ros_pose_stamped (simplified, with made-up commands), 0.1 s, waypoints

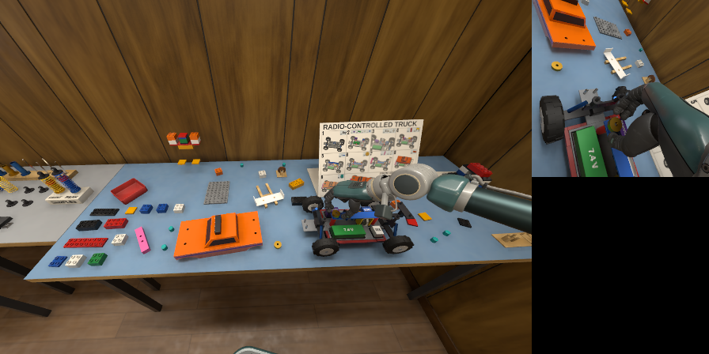R 511 -135 936, 2 3 -100, 49 87 3, 29, tips 15 25 124, 24 69 125, 6 69 125, -10 40 66, -21 39 60. Base. Camera 134 13 1393, 72 16 -67, 21 -98 0
pose: {position: {x: 0.5114, y: -0.1348, z: 0.9361}, orientation: {x: 0.255, y: 0.967, z: 0.015, w: 0.005}}
gripper: {position: 0.0289}
thumb: {thumb_x: 0.0150, thumb_y: 0.0250, thumb_z: 0.1240}
index: {index_x: 0.0237, index_y: 0.0690, index_z: 0.1251}
middle: {middle_x: 0.0059, middle_y: 0.0687, middle_z: 0.1254}
ring: {ring_x: -0.0098, ring_y: 0.0401, ring_z: 0.0661}
little: {little_x: -0.0209, little_y: 0.0395, little_z: 0.0595}
base: {forward: 0.0000, left: 0.0000, turn_left: 0.000}

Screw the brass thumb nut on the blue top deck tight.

pose: {position: {x: 0.5112, y: -0.1348, z: 0.9361}, orientation: {x: 0.159, y: 0.987, z: 0.017, w: 0.004}}
gripper: {position: 0.0286}
thumb: {thumb_x: 0.0151, thumb_y: 0.0248, thumb_z: 0.1240}
index: {index_x: 0.0237, index_y: 0.0684, index_z: 0.1250}
middle: {middle_x: 0.0059, middle_y: 0.0688, middle_z: 0.1253}
ring: {ring_x: -0.0099, ring_y: 0.0402, ring_z: 0.0653}
little: {little_x: -0.0206, little_y: 0.0395, little_z: 0.0596}
base: {forward: 0.0005, left: -0.0006, turn_left: 0.001}
